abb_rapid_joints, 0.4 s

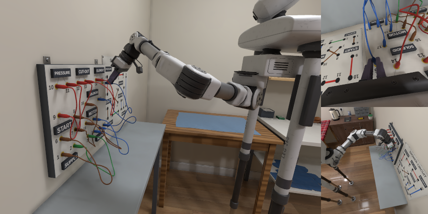R joints -43 99 67 97 -75 -88 -46, 856 -62 1151, 58 -7 -81, 13 99 1, 10. Torso joints 645. Base. Camera 615 773 1247, 0 -97 -24, -100 -1 6
MoveAbsJ [-42.9,98.9,67.2,96.8,-75.2,-87.5,-46.0], vmax, fine, tool0;
g_MoveTo 10.3;
Set_torso [645.1];
Set_base [0.0,0.0,0.0];

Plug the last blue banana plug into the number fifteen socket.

MoveAbsJ [-41.9,98.7,67.7,95.2,-74.6,-87.0,-45.3], vmax, fine, tool0;
g_MoveTo 0.3;
Set_base [0.1,0.0,0.0];
